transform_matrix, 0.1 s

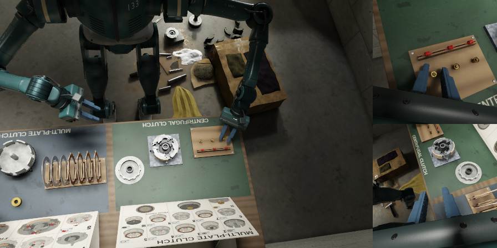R 419 -94 1025, 10 66 -75, 99 -14 1, 29. L 494 399 854, 55 -32 -77, -49 -87 0, 23. Base. Camera 870 35 2036, -35 17 -92, 13 98 13
right matrix: 0.102 0.990 0.100 0.419 0.740 -0.142 0.657 -0.094 0.665 0.007 -0.747 1.025; gripper: 0.029
left matrix: 0.672 -0.495 0.551 0.494 -0.380 -0.869 -0.317 0.399 0.635 0.004 -0.772 0.854; gripper: 0.023
base: 0.000 0.000 0.000

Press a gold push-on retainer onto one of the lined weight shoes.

left matrix: 0.672 -0.494 0.551 0.494 -0.381 -0.869 -0.315 0.398 0.635 0.002 -0.773 0.855; gripper: 0.000
